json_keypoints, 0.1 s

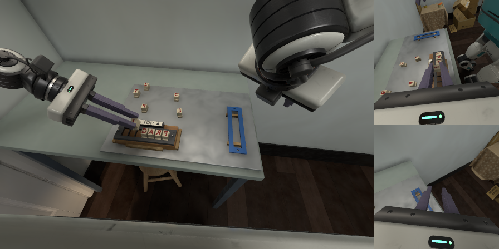R 420 -200 195, 48 -47 -74, -70 -72 0, 35. L 398 173 106, 2 -79 -61, -100 3 -7, 21. Base. Camera 143 4 443, 59 3 -80, 5 -100 0
{"right": {"points": [362.0, -143.9, 283.9, 439.0, -180.3, 195.1, 401.0, -219.6, 195.1]}, "left": {"points": [396.2, 268.0, 179.4, 378.1, 173.9, 104.4, 418.6, 172.6, 107.2]}, "base": [0.0, 0.0, 0.000]}

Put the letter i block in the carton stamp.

{"right": {"points": [361.9, -143.8, 283.9, 439.0, -180.2, 195.1, 400.9, -219.6, 195.1]}, "left": {"points": [396.4, 267.6, 169.6, 385.4, 173.0, 96.0, 405.3, 171.7, 97.4]}}
